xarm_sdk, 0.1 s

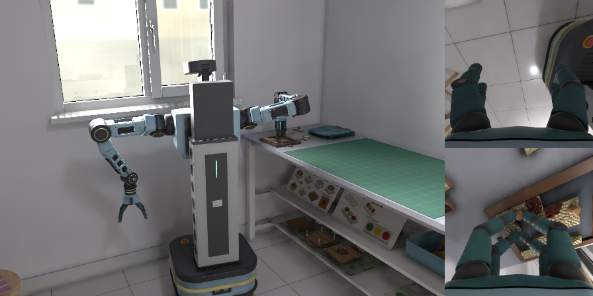R 287 -513 786, 0 0 -100, -97 23 0, 8, tips 19 -11 131, 19 13 131, -19 7 130, -19 -6 131. L 101 394 458, 0 0 -100, 0 -100 0, 112, tips 19 66 131, 19 -66 131, -19 -66 131, -19 66 131. Base. Camera -1837 407 1365, 93 -24 -28, -26 -97 -2
right.set_servo_cartesian([286.7, -512.7, 785.8, -180.0, 0.0, -103.6])
right.set_gripper_position(58)
right.move_thumb(18.6, -11.2, 130.9)
right.move_index(18.6, 12.5, 130.8)
right.move_middle(-18.6, 6.8, 130.2)
right.move_ring(-18.6, -5.5, 130.6)
left.set_servo_cartesian([100.6, 394.0, 457.5, 180.0, 0.1, 0.0])
left.set_gripper_position(850)
left.move_thumb(18.6, 66.1, 131.1)
left.move_index(18.6, -66.1, 131.0)
left.move_middle(-18.6, -66.1, 131.0)
left.move_ring(-18.6, 66.1, 131.0)
base.move(0.0, 0.0, 0.0)

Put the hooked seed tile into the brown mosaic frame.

right.set_servo_cartesian([287.0, -512.9, 793.6, -180.0, 0.0, -103.6])
right.set_gripper_position(91)
right.move_thumb(18.6, -14.2, 130.8)
right.move_index(18.6, 15.7, 130.9)
right.move_middle(-18.6, 9.9, 130.2)
right.move_ring(-18.6, -8.5, 130.6)
left.set_servo_cartesian([100.5, 394.0, 457.6, 180.0, 0.0, 0.0])
